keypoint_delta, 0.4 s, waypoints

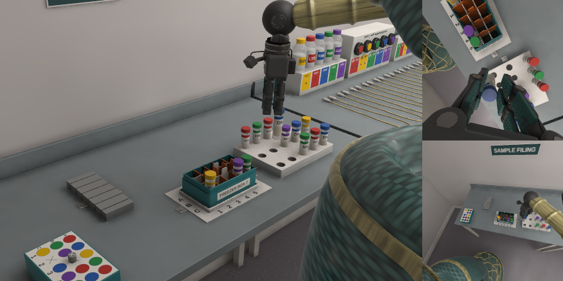R 175 452 1134, 0 100 0, 4 0 100, 27. Base. Camera 669, 1 44 90, 100 -3 0

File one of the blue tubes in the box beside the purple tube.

R377504395500500504499500492
